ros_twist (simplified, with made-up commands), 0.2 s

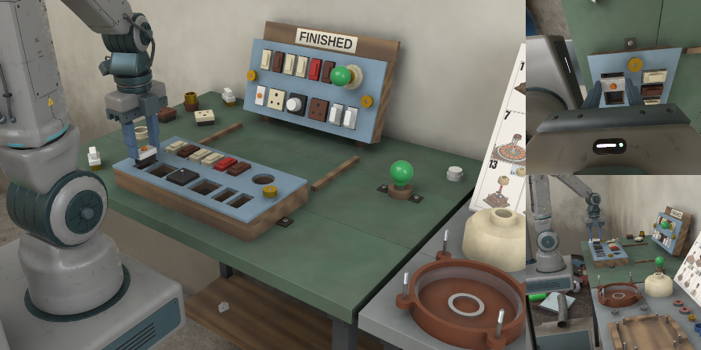R 324 126 81, 0 0 -100, 100 1 0, 43. Camera -325 -735 565, 67 58 -47, 64 -77 -4

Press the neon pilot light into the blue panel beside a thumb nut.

twist: {linear: {x: 0.000, y: 0.000, z: -0.011}, angular: {x: 0.00, y: 0.00, z: 0.00}}
gripper: {position: 0.031}
